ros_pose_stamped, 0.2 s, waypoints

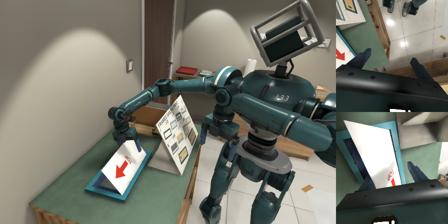R 454 -434 112, -22 19 -96, -51 82 28, 82. L 351 -31 310, 0 0 -100, 0 100 0, 110. Base. Camera 891 263 744, -62 -64 -45, -74 67 6
right_pose: {position: {x: 0.4537, y: -0.4336, z: 0.1119}, orientation: {x: 0.277, y: -0.949, z: -0.125, w: 0.081}}
right_gripper: {position: 0.0824}
left_pose: {position: {x: 0.3510, y: -0.0306, z: 0.3096}, orientation: {x: 0.000, y: 1.000, z: 0.000, w: 0.000}}
left_gripper: {position: 0.1100}
base: {forward: 0.0000, left: 0.0000, turn_left: 0.000}

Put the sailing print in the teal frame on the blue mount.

right_pose: {position: {x: 0.4573, y: -0.4393, z: 0.1060}, orientation: {x: 0.276, y: -0.952, z: -0.108, w: 0.079}}
right_gripper: {position: 0.1100}
left_pose: {position: {x: 0.3509, y: -0.0306, z: 0.3096}, orientation: {x: 0.000, y: 1.000, z: 0.000, w: 0.000}}
